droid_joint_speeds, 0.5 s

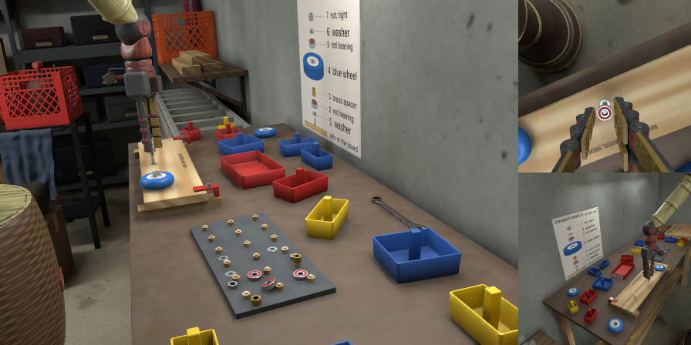R joints -30 4 33 102 0 42 59, 454 245 99, 0 0 -100, 48 88 -1, 26. Torso joints 210. Base. Camera 274 -959 387, 35 88 -31, 92 -39 -7

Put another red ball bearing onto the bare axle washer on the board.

[0.00, 0.00, -0.01, 0.00, 0.00, 0.01, 0.01, 0.90, 0.000, 0.000, 0.000, 0.000]
